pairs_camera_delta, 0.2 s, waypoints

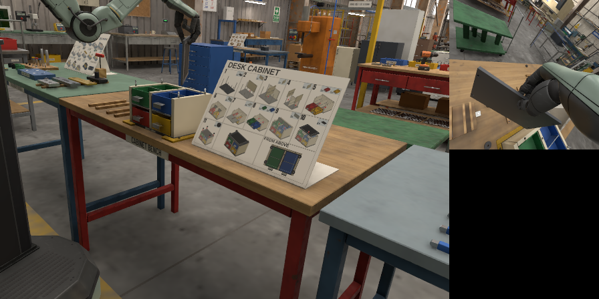R -154 -449 1400, -5 92 38, 100 4 4, 4, tips 19 43 148, 30 66 150, 8 66 149, -13 52 68. Base. Camera 1233, 6 -94 -34

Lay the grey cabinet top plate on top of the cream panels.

position x=+7 y=-3 z=-33 rotation rx=+0.5 ry=-8.4 rz=-3.1 grip=-4 thumb thumb_x=+1 thumb_y=+17 thumb_z=-6 index index_x=-2 index_y=-9 index_z=-4 middle middle_x=+0 middle_y=-7 middle_z=-4 ring ring_x=+0 ring_y=+0 ring_z=+0 | base forward=+0 left=+0 turn_left=+0.0
